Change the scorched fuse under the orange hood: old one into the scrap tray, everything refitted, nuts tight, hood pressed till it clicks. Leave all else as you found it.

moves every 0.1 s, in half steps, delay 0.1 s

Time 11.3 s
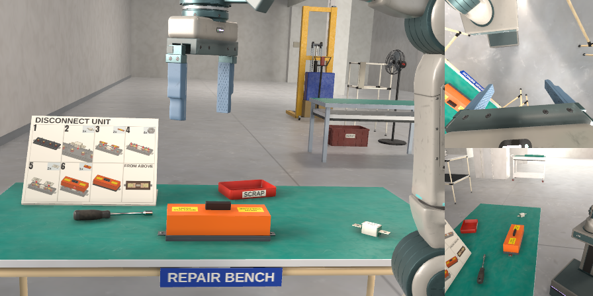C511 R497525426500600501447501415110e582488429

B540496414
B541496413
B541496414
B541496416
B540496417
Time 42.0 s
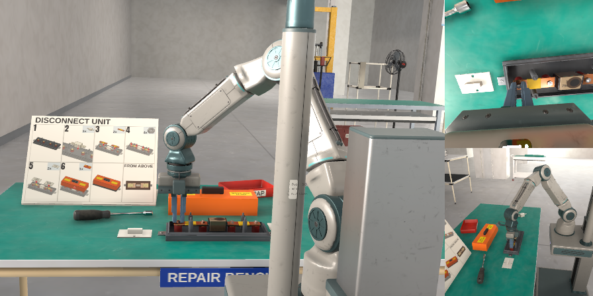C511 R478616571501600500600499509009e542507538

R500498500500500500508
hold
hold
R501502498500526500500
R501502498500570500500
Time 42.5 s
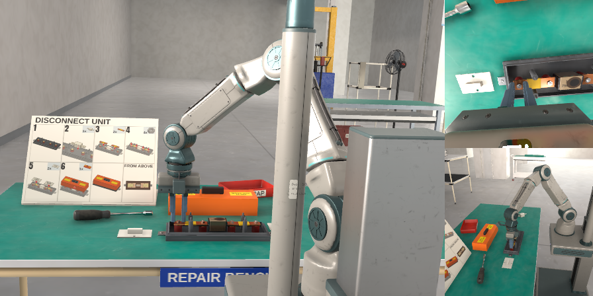C511 R478616571501600500600499509017e542507538

R500500500500604500500
R500500500500614500500
R500500500500616500500
R500500500500616500500
R500498500500618500500
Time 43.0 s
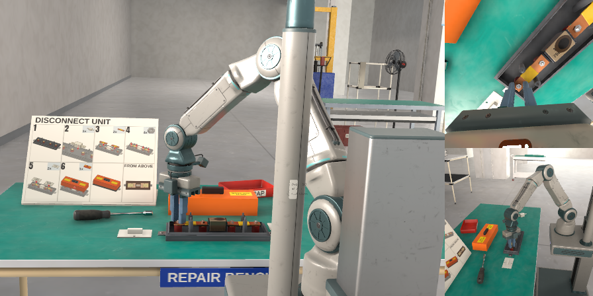C511 R478616571500600500573500431017e537506532

R500500500498618499500
R500500500498616499500
R500500500501616498500
R501500498501616498500
R501500498500616500500
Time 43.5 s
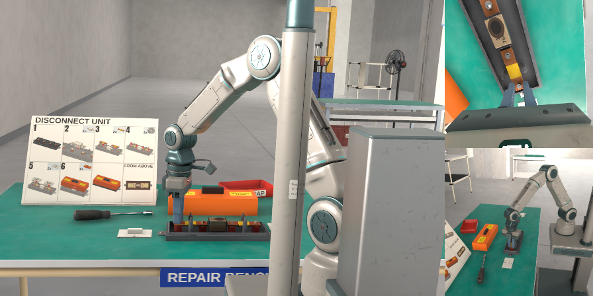C511 R478616571500600500476500403017e532505526

R502500501500616500500e475500474
R502498501500616500500
R498498499500616500500
R500500500500618500500
R500502500500618500500
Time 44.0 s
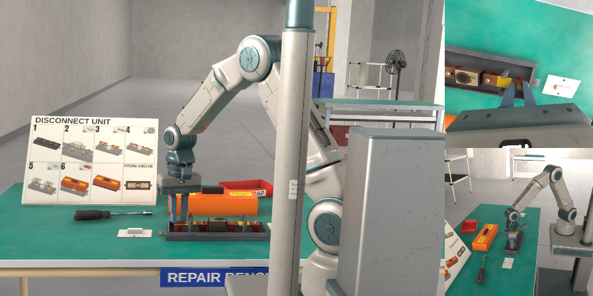C511 R478616571500600500404500473017e526504520

R500500500500616500500
R500500500500616500500
R500500500500616500500
R500500500500616500500
R502500501500616500500
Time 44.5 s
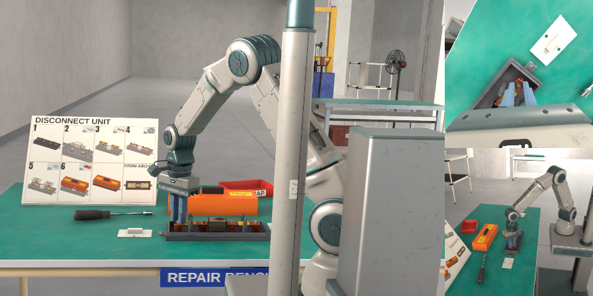C511 R478616571500600500430500571017e520506514

R502500501500616500500
R500500500500616500500
R500500500500602500500e471512473
R500500500500574500500
R500500500500544500483
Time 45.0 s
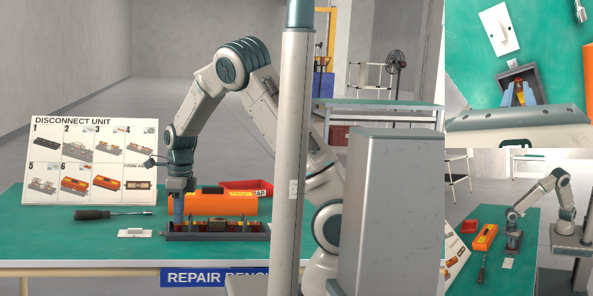C511 R478616571500600500523500597017e514508508

hold
hold
hold
hold
hold
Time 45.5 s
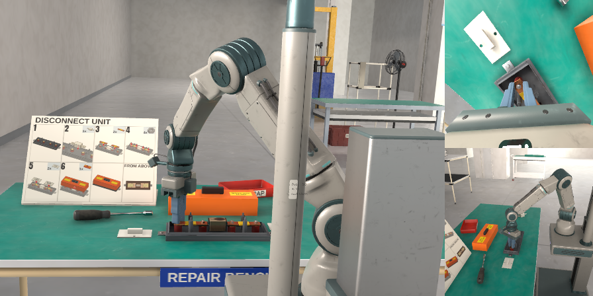C511 R478616571500600500542500591017e512509506

hold
hold
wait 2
R500498500500452500500
R500498500500404500500
R500498500500382500500
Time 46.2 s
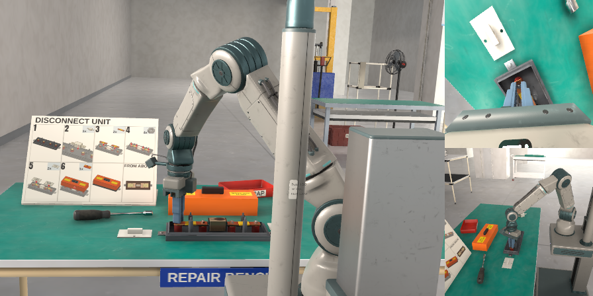C511 R478616571500600500520500598009e513508507

R500498500500380500500
R500498500500380500500
R502498501500380500500
R502498501499380502500
R502498501499380502500
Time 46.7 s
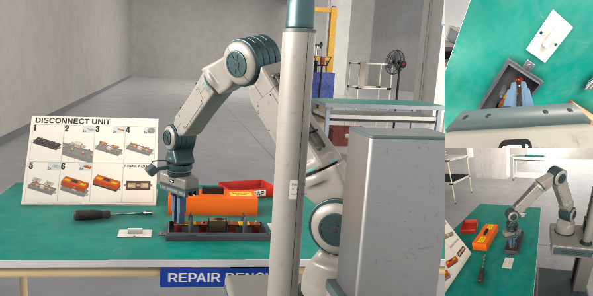C511 R478616571500600500423500564009e520506514

R502500501500380500500
R500500500500380500500
R500500500500380500500
R500500500500378500500
R500498500500378500500
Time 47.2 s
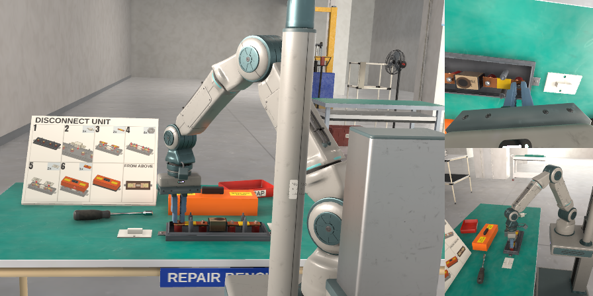C511 R478616571500600500408500461009e526505520

R500498500500380500500
R500498500499380502500
R500498500499380502500e519500518
R500498500499380502500
R500498500502380501500
